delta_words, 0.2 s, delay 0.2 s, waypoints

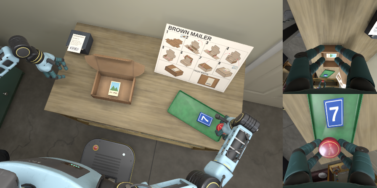R 413 938 85, 0 100 -1, 54 1 84, 40, tips 19 -28 131, 19 28 131, -19 26 130, -19 -27 130. L -390 823 347, 30 95 -6, 18 0 98, 25, tips 19 20 131, 19 -21 131, -19 -21 131, -19 21 131. Base. Camera 1840, 0 96 27, 100 0 0

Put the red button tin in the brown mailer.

R left 51 up 5 away 26 ccw 1 close 14t500511498i500480494m500483495r500518495 L right 0 tipaway 0 close 1t500500500i500499500m500499500r500500500 B500500500
